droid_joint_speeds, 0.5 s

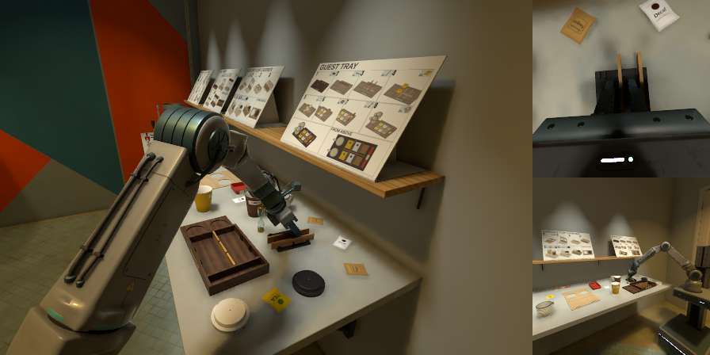R joints 56 41 7 89 -53 35 -96, 409 -568 789, -4 -57 -82, -100 8 -1, 21. Torso joints 355. Base. Camera -189 -152 1264, 83 -42 -37, -45 -90 2

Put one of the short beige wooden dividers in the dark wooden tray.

[-0.02, 0.03, -0.03, 0.01, -0.03, -0.03, 0.05, 0.81, 0.000, 0.000, 0.000, 0.000]
